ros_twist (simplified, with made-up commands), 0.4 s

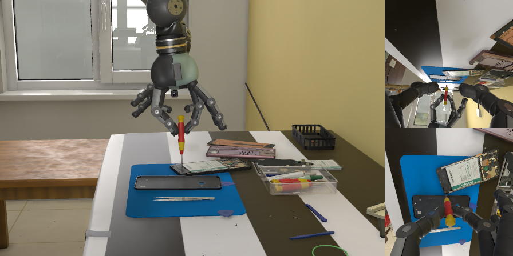R 349 37 805, 12 0 -99, 99 11 12, 5, tips 0 -13 144, 23 78 145, 0 10 146, -23 78 145. L 348 270 788, 0 -71 -71, 100 0 0, 29, tips 0 24 129, 23 -102 129, 0 -23 131, -23 -103 129. Base. Camera 321 -1054 1051, 4 97 -22, 100 -4 0

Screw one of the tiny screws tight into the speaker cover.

right_twist: {linear: {x: 0.000, y: -0.001, z: -0.010}, angular: {x: 0.00, y: 0.00, z: 0.00}}
right_gripper: {position: 0.000}
right_thumb: {thumb_x: 0.000, thumb_y: 0.000, thumb_z: 0.000}
right_index: {index_x: 0.000, index_y: 0.000, index_z: 0.000}
right_middle: {middle_x: 0.000, middle_y: 0.000, middle_z: 0.000}
right_ring: {ring_x: 0.000, ring_y: 0.000, ring_z: 0.000}
left_twist: {linear: {x: 0.000, y: 0.000, z: 0.000}, angular: {x: 0.00, y: 0.00, z: 0.00}}
left_gripper: {position: 0.029}
left_thumb: {thumb_x: 0.000, thumb_y: 0.000, thumb_z: 0.000}
left_index: {index_x: 0.000, index_y: 0.000, index_z: 0.000}
left_middle: {middle_x: 0.000, middle_y: 0.000, middle_z: 0.000}
left_ring: {ring_x: 0.000, ring_y: 0.000, ring_z: 0.000}
cmd_vel: {linear: {x: 0.000, y: 0.000}, angular: {z: 0.000}}
